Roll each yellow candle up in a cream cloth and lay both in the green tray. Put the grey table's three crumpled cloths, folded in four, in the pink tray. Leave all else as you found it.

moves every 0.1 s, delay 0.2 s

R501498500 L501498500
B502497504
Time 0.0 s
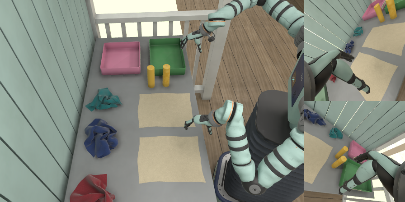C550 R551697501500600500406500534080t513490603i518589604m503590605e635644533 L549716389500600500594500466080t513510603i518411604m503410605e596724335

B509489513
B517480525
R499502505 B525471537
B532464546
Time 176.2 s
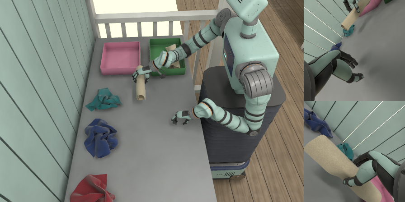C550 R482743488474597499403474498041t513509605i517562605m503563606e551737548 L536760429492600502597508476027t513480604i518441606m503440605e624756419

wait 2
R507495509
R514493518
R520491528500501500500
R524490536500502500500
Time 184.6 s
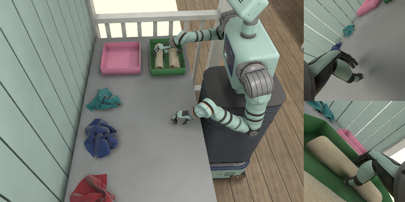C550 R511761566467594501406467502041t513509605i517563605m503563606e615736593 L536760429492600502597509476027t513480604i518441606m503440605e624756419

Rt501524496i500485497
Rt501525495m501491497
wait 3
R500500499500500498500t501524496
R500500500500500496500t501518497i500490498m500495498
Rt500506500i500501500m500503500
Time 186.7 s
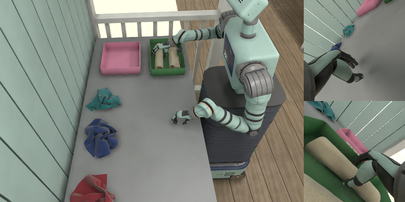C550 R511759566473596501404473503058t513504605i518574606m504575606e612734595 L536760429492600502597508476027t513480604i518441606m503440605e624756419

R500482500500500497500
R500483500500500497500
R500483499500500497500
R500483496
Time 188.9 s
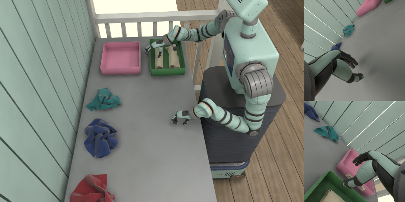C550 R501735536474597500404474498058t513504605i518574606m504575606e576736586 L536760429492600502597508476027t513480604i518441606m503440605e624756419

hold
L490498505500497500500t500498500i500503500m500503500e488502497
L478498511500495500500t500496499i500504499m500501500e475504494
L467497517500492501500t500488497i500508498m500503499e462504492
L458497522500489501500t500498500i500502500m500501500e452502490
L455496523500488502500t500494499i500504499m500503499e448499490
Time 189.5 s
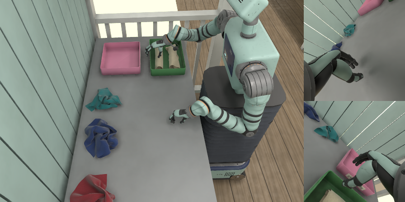C550 R501735536474597500404474498058t513504605i518574606m504575606e576736587 L529760433492600501598508482022t513478604i518444605m503442605e613757417

L457496522500489502500t500505502i500497501m500500501e448495491
L459497521500489502500e449491491
L461497520500488502500e451487493
L463497518501488502500e454485498
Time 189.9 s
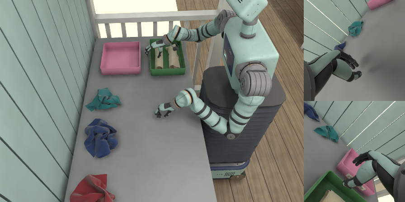C550 R501735536474597500403474498058t513504605i518574606m504575606e576736587 L509760443490600499600510499017t513475604i518446605m503444605e590755413

L465497517501489502500t500501500e458485502
L467498516500489502500e460483504
L469498515500488502500e462481505
L471498513501488501500e465479506
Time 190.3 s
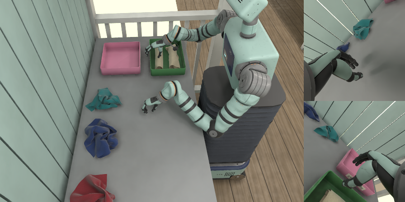C550 R501735536474597500403474498058t513504605i518574606m504575606e576736587 L492759451489599497598512517021t513478605i518444605m503443606e571748414

L473498511501489501500e468479507
L476498510500491502500e472480508
R501499499 L478498509500492501500e478483511
L480499508e483485511
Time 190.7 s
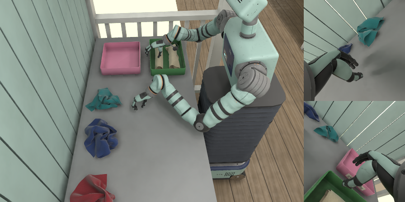C550 R501735536474597500404474498058t513504605i518574606m504575606e576736587 L479759456488599494593513534022t513478605i518444605m503443606e557739417

L481501507501499501500e486486508
L482502506e487486506
R501498499 L483503505
L484505504
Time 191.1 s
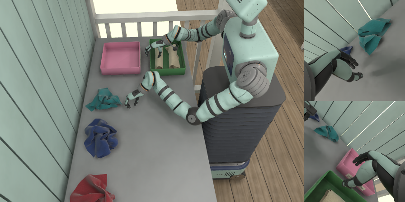C550 R501736536474597500404474498058t513504605i518574606m504575606e576736587 L470760459488599494591514540022t513478605i518444605m503443606e551734421

L486505504
L488506503
L490506502
L493504501
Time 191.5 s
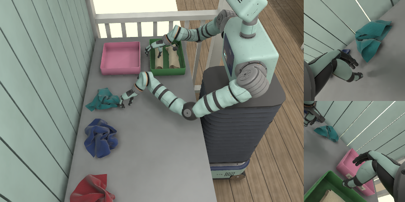C550 R501736536474597500403474498058t513504605i518574606m504575606e576736587 L462763462487599494591514540022t513478605i518444605m503443606e545728425

L496503499
hold
hold
hold
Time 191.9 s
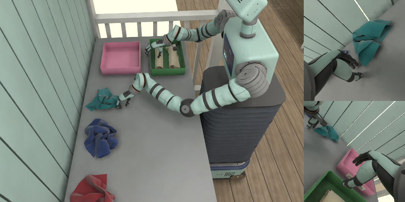C550 R501735536474597499404474498058t513504605i518574606m504575606e576736587 L458765462487599494591514540022t513478605i518444605m503443606e544726426

hold
L500499502
L499499504
L497498506
L496498507
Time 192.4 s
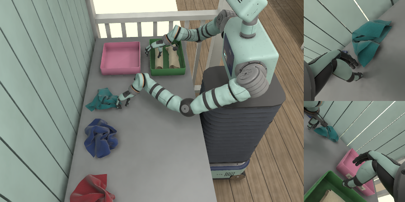C550 R501735536474597500404474498058t513504605i518574606m504575606e576736587 L458765463487599494591514539022t513478605i518444605m503443606e544726428

L497498507
L497498508
L496498508
L497498507
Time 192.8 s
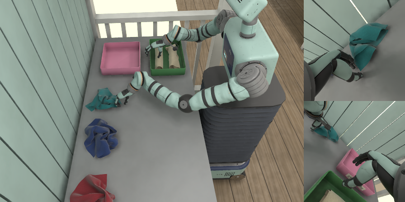C550 R501735536474597500404474498058t513504605i518574606m504575606e576736587 L456765467487599494591514539022t513478605i518444605m503443606e542722432

L497498506
L498499503
L500498502
hold
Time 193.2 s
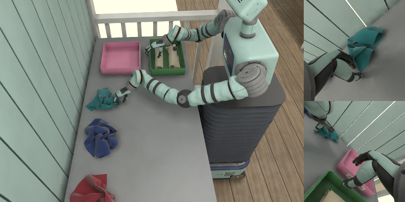C550 R501736536474597500404474498058t513504605i518574606m504575606e576736587 L454766470487599494591514540022t513478605i518444605m503443606e541719436

hold
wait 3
L502498498
hold
hold
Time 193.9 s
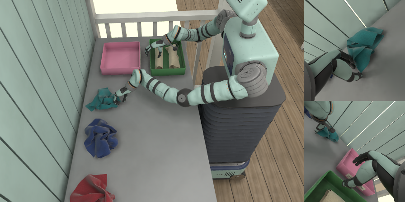C550 R501735536474597499404474498058t513504605i518574606m504575606e576736587 L454765470487599494591514539022t513478605i518444605m503443606e541719436

hold
Lt500494500i500505500m500506500
hold
Lt500494500i500506500m500506500
Lt500494500i500506500m500506500
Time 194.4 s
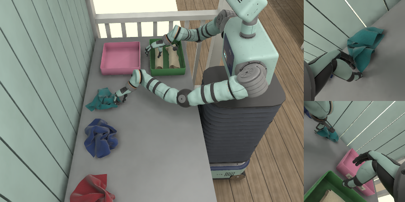C550 R501735536474597499404474498058t513504605i518574606m504575606e576736587 L454765470487599494591514539014t513474605i518447606m503447606e541719436

Lt500496499i500503499m500502499
Lt500490497i499506498m500504498
Lt501487495i499509497m500505498
Lt501489496
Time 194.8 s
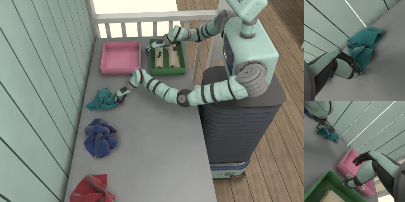C550 R501735536474597499404474498058t513504605i518574606m504575606e576736587 L454765470487599494591514539002t513467604i518453605m503452605e541719436

Lt501492497
Lt500506502i501497501m500497501
hold
Li500498501
Lm500499501
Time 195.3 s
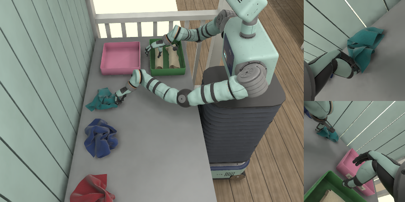C550 R501735536474597499404474498058t513504605i518574606m504575606e576736587 L454765470487599494591514539000t513463603i517455605m503455604e541719436

hold
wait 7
L503498497503500501500t500505501i500495500m500496500
L504498494507500501500t500510501i500490500m500490500
L505497491511499502500t500510500i500490500
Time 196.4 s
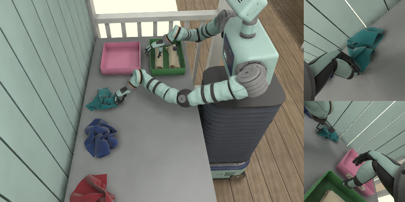C550 R501735536474597499404474498058t513504605i518574606m504575606e576736587 L454765470487599495591514539003t513469604i517453606m503452605e541720435

L505497490513499502500
L505498491514499503500
L504498493514499504500t500501500
L504498494514499504500
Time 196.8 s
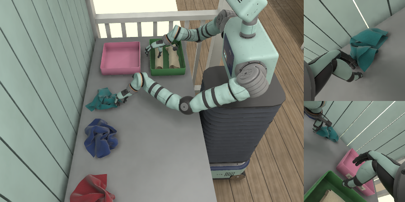C550 R501735536474597499404474498058t513504605i518574606m504575606e576736587 L456765467484598512590510542023t513479605i517443606m503443605e545727425

L504499495514499505500
L503499495514499505500
L503499495514499505500
L503500496514499505500
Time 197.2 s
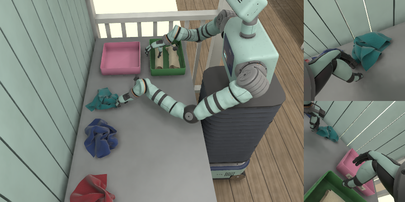C550 R501735536474597499404474498058t513504605i518574606m504575606e576736587 L457765466477592532589507546024t513479605i517442606m503443605e550733418

L502500496514499505500e508506486
L502499497514499505500
L502499497514499504500
L502500497511500503500
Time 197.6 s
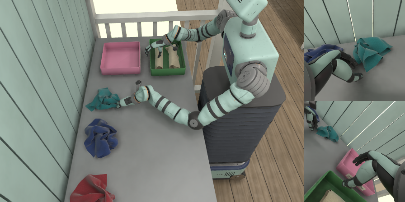C550 R501735536474597499404474498058t513504605i518574606m504575606e576736587 L457765465469581550588503548024t513479605i517442606m503443605e554736412

L502499498508500503500
hold
hold
hold
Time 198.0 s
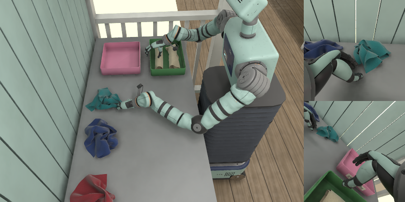C550 R501735536474597500404474498058t513504605i518574606m504575606e576736587 L458765465466571561587500549024t513479605i517442606m503443605e557738410

hold
L501499500
L500499500
hold
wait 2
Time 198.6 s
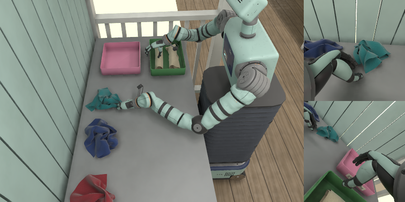C550 R501735536474597500404474498058t513504605i518574606m504575606e576736587 L457765465466571561587500549024t513479605i517442606m503443605e557738411

L501499502501498500500t500498500i500502500m500502500
L501499504501495500500
L500500505500492500500m500501500
L498500507499491500500e498500514
L498499508500494501500e494496509
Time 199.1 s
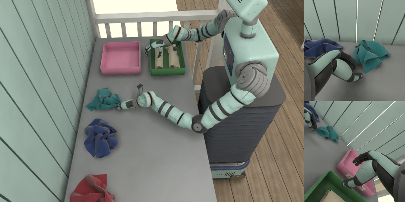C550 R501735536474597500404474498058t513504605i518574606m504575606e576736587 L457765466463571560585499553021t513478605i517444606m503444605e557740415

L497498507e493494505
L496498506e493494505
L496499506e493495507
L496498506
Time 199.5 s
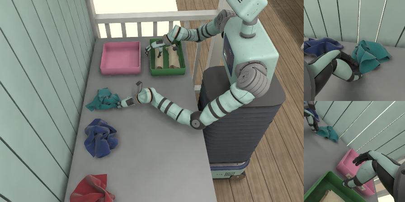C550 R501735536474597499404474498058t513504605i518574606m504575606e576736587 L456765469458571557581500559020t513477605i517444606m503444605e556738417

L496498505
L497498504
L498498503
hold
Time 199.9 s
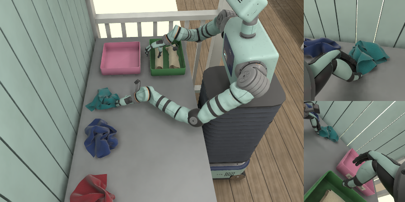C550 R501735536474597500404474498058t513504605i518574606m504575606e576736587 L453765472458571557581500559020t513477605i517444606m503444605e553736420

hold
L501499499
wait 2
Lt500497500i500504500m500503500
Lt500495500i500506500m500505500
Lt500495500i500506500m500505500
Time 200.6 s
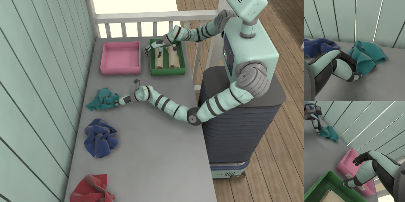C550 R501735536474597500404474498058t513504605i518574606m504575606e576736587 L452765473458570557581500559020t513477605i517444606m503444605e553736421

Lt500495500i500507500m500506500
Lt500495500i500507500m500506500
Lt500495500i500507500m500506500
Lt500495500i500507499m500506500
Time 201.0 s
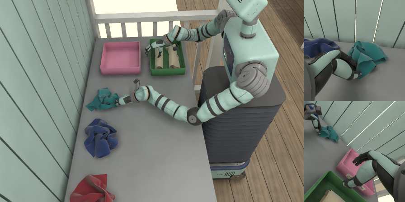C550 R501735536474597500404474498058t513504605i518574606m504575606e576736587 L452765473458570557581500559007t513471605i517452606m503451606e553736421

Lt500495500i500507498m500506500
Lt500494500m500506500
L501499500i500503499m500503499
Lt501490497i499506498m500504498
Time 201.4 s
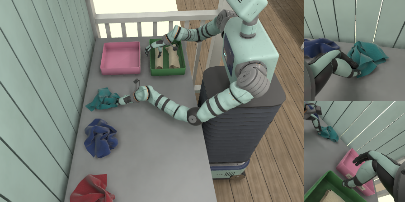C550 R501735536474597500404474498058t513504605i518574606m504575606e576736587 L452765473458570557581500559000t513469605i518457606m503456606e553736421

Lt501485495i499509496m501506497
Lt501483494i499510496
hold
Lm500506497
Li497510496
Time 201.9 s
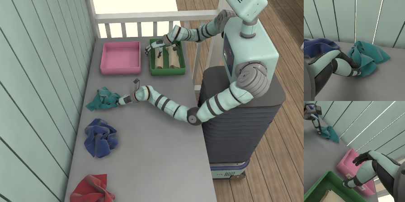C550 R501736536474597500404474498058t513504605i518574606m504575606e576736587 L452765473458571557581500559000t513469606i519459605m504458606e553736421

hold
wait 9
L501497499499500499500
L502495499
L503491499498501499500t502484495i499509496
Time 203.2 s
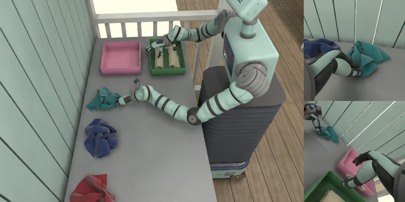C550 R501735536474597500404474498058t513504605i518574606m504575606e576736587 L452765473458570557581500559000t512469606i517459605m503458606e552736421

L505489498497502498500t501488496i500507497m500504498e495495492
L505486497497502498500t501489497i500506498e492492488
L505484497497501498500e494493491
L506483497497502498500
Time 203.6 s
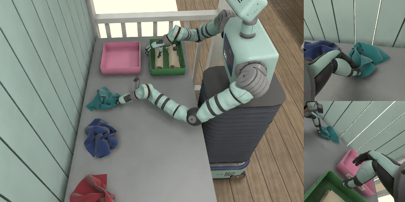C550 R501736536474597499404474498058t513504605i518574606m504575606e576736587 L454762472461574555582500558000t512469606i518459605m503458606e551734418

L506482497496503498500
L508479497493504498500
L509476496490505499500
L509473495489506499500t501488496i499507497
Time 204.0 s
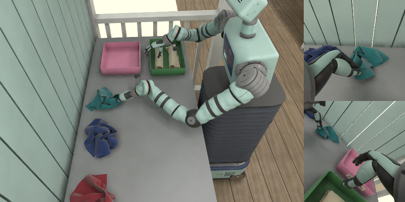C550 R501735536474597500404474498058t513504605i518574606m504575606e576736587 L456755471465578551584501555000t512469606i518459605m503458606e550732415

L510470494489506499500t501487496m501504498
L511468494489506499500t501486496i499508497
L511467494489506499500t501484495i498509496m501505498e490488496
L511467495489506499500t501483495e489487497
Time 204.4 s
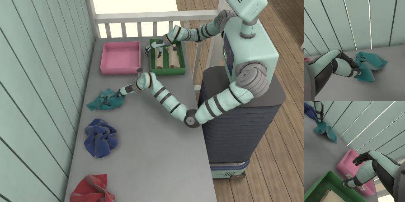C550 R501735536474597499404474498058t513504605i518574606m504575606e576736587 L460743468470587540588509546000t513469606i519459605m503458606e547730414

L511468495489506498500t501482494i498510496m501506497e490488500
L510468495491505500500e492489501
L510468495492504501500e493490500
L511469495493504502500
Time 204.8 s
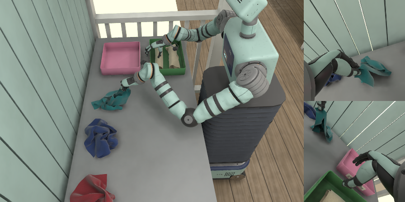C550 R501735536474597500404474498058t513504605i518574606m504575606e576736587 L465730466475593528592514536000t513469606i520459605m503458606e543725412

L511469495494505502500
L510469496494505502500
L510469496493504502500i496507497
L510469496493504502500t500484495m500506497
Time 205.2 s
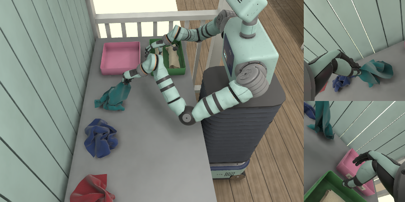C550 R501735536474597500404474498058t513504605i518574606m504575606e576736587 L469718464474594521594520529000t513469606i521461604m504458606e542722412

L511469495493504502500t500485495i496506497e492487500
L511468495493505503500t500489497i498504498m500504498
L510468496494505503500i499505498m500505498
L510468496494504502500
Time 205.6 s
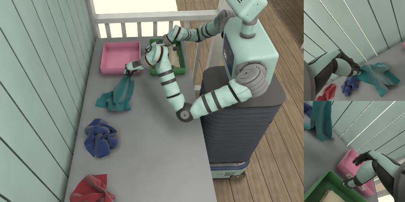C550 R501736536474597499404474498058t513504605i518574606m504575606e576736587 L473703462471595511594527519000t512469606i518461604m503458606e538716413

L511468496493504502500i499504499
L511468496493504502500
L510468496494504502500
L508474497495504502500
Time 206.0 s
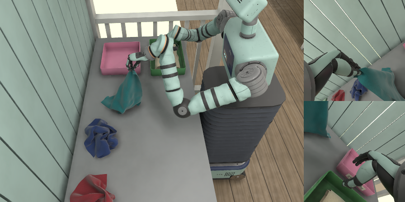C550 R501735536474597500404474498058t513504605i518574606m504575606e576736587 L477691460468595505594531510000t512469606i518461605m502458607e535712416

L506481498496503502500e496488501
L504489498e498493499
Le499497499
hold
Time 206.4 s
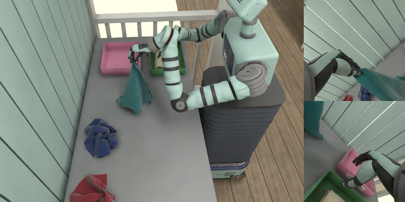C550 R501735536474597499404474498058t513504605i518574606m504575606e576735587 L480679459465594499594535502000t512468606i518460605m503459606e532705419

hold
hold
hold
L503499499
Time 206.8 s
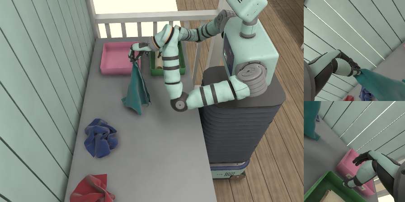C550 R501736536474597500403474498058t513504605i518574606m504575606e576736587 L480679459465594499594535502000t512468606i518460605m503459606e532705419

hold
hold
hold
hold
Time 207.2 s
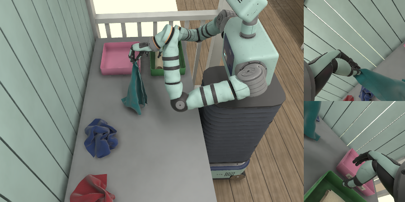C550 R501735536474597500404474498058t513504605i518574606m504575606e576736587 L480679459465594499594535502000t512468606i518460605m503459606e532706419

L502498499
hold
hold
hold
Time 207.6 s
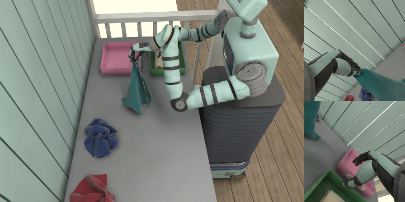C550 R501735536474597500404474498058t513504605i518574606m504575606e576736587 L480679459465594499594535502000t512468606i518460605m503459606e532706419

hold
hold
hold
hold
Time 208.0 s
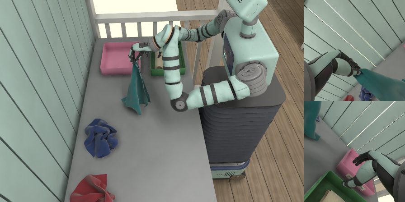C550 R501735536474597500404474498058t513504605i518574606m504575606e576736587 L480679459465594499594535502000t512468606i518460605m503459606e532706419

hold
hold
hold
hold
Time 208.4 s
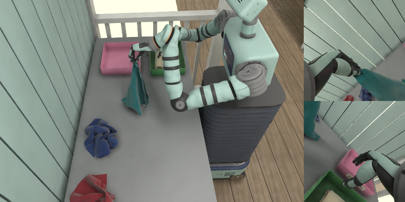C550 R501735536474597500404474498058t513504605i518574606m504575606e576736587 L480679459465594499594535502000t512468606i518460605m503459606e532706419

hold
hold
hold
hold
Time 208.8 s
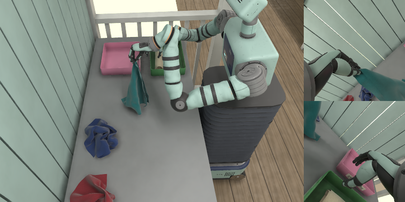C550 R501735536474597500404474498058t513504605i518574606m504575606e576736587 L480679459465594499594535502000t512468606i518460605m503459606e532706419

hold
hold
hold
hold
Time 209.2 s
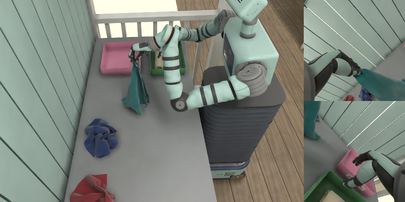C550 R501735536474597500404474498058t513504605i518574606m504575606e576736587 L480679459465594499594535502000t512468606i518460605m503459606e532706419

hold
hold
hold
hold
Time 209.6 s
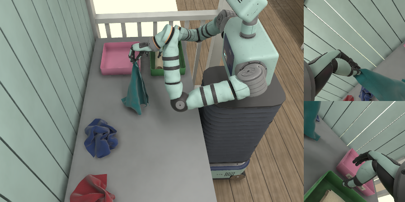C550 R501735536474597500404474498058t513504605i518574606m504575606e576736587 L480679459465594499594535502000t512468606i518460605m503459606e532706419

hold
hold
hold
hold
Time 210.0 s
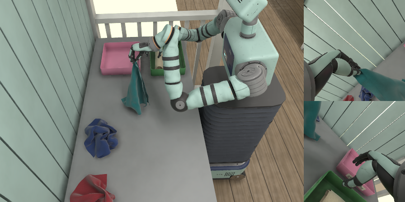C550 R501735536474597500404474498058t513504605i518574606m504575606e576736587 L480679459465594499594535502000t512468606i518460605m503459606e532706419

hold
hold
hold
hold
hold
